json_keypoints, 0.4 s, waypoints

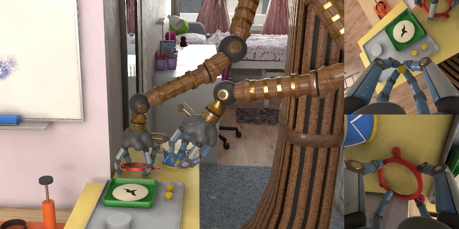R 554 81 32, 10 -15 -98, 69 72 -3, 131, tips 0 -79 179, 56 0 177, -5 72 179, -51 0 176. L 351 331 180, 51 1 -86, 19 -98 10, 20, tips 0 19 177, 20 0 177, 0 -20 177, -20 0 177. Camera 209 1738 829, 11 -94 -32, -99 -12 0
{"right": {"points": [542.0, 98.5, 150.4, 501.8, 26.6, 35.0, 606.6, 135.3, 29.7], "thumb": [0.0, -79.1, 179.0], "index": [56.0, -0.5, 177.2], "middle": [-5.5, 71.6, 178.8], "ring": [-51.5, -0.2, 175.8]}, "left": {"points": [290.2, 329.5, 283.3, 355.2, 311.6, 182.1, 347.6, 350.2, 178.1], "thumb": [0.0, 19.5, 177.3], "index": [19.5, 0.0, 177.3], "middle": [-0.3, -19.7, 176.8], "ring": [-19.6, 0.0, 177.3]}}

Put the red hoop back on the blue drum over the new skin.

{"right": {"points": [550.6, 79.8, 148.3, 488.8, 10.7, 28.9, 616.6, 142.8, 27.8], "thumb": [0.0, -94.2, 179.1], "index": [92.0, 0.2, 178.0], "middle": [-0.9, 88.3, 178.8], "ring": [-88.2, -0.2, 178.9]}, "left": {"points": [290.1, 329.4, 283.0, 353.8, 318.4, 181.1, 348.9, 343.2, 178.6], "thumb": [1.0, 5.5, 169.3], "index": [-2.6, -2.7, 164.2], "middle": [-1.0, 3.3, 161.9], "ring": [3.5, -0.9, 162.6]}}
